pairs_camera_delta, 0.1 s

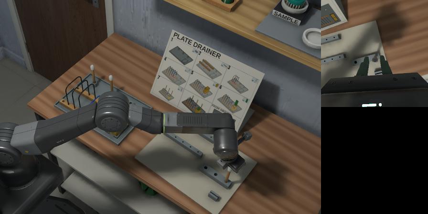R 258 211 1498, 23 42 88, 66 60 -46, 29. Base. Camera 1429, 4 -64 -77

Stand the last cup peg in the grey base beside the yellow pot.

position x=-1 y=+13 z=+14 | base forward=+0 left=+0 turn_left=+0.0
